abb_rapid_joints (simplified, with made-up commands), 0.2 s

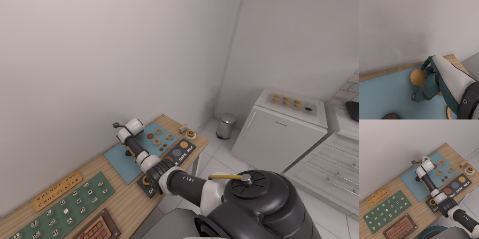R joints 43 -7 51 -21 -57 48, 686 -183 35, 14 20 -97, 82 -57 0, 33, tips 16 14 109, 15 79 110, 7 45 66, -10 42 58, -22 41 53. Torso joints 399. Base. Camera 64 -57 661, 58 -49 -65, -64 -77 1
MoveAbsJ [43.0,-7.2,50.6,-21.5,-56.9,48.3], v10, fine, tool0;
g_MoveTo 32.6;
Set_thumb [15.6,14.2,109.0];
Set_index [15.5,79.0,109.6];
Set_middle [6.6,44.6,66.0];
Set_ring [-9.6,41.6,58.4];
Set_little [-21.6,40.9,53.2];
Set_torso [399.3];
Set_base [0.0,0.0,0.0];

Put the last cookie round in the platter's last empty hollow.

MoveAbsJ [35.7,-5.8,66.9,-17.6,-64.7,42.2], v400, fine, tool0;
g_MoveTo 17.3;
Set_thumb [15.8,18.0,108.1];
Set_index [16.3,75.0,108.3];
Set_middle [6.6,44.7,66.0];
Set_ring [-9.6,41.7,58.1];
Set_little [-21.2,40.1,53.7];
Set_base [-0.1,-0.1,0.0];
